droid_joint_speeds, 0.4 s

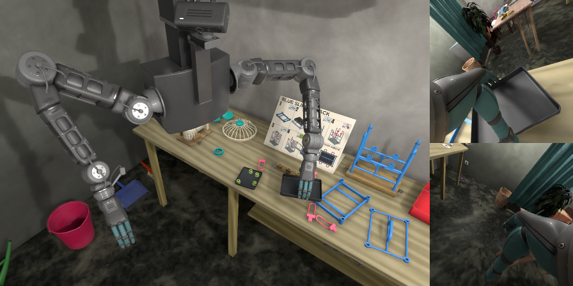R joints 20 134 -67 143 0 -12 106, 288 -446 250, 0 0 -100, 100 0 0, 96, tips 15 -12 123, 21 106 124, 4 106 125, -13 107 122. L joints 60 81 -102 111 88 -19 -28, 399 330 79, -1 0 -100, -67 74 1, 96, tips 15 24 117, 22 -115 119, 4 -115 121, -12 -115 118. Torso joints 461. Base. Camera 945 -468 1078, -66 40 -63, 54 84 -3

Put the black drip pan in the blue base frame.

[0.00, 0.00, 0.00, 0.00, 0.00, 0.00, 0.00, 0.00, 0.000, 0.000, 0.000, 0.000, 0.000, 0.000, 0.000, 0.000, 0.000, 0.000, 0.000, 0.000, -0.04, 0.00, 0.11, -0.18, -0.76, 0.06, 1.25, 0.00, 0.000, 0.000, 0.000, 0.000, 0.000, 0.000, 0.000, 0.000, 0.000, 0.000, 0.000, 0.000, 0.000, 0.000, 0.000, 0.000]
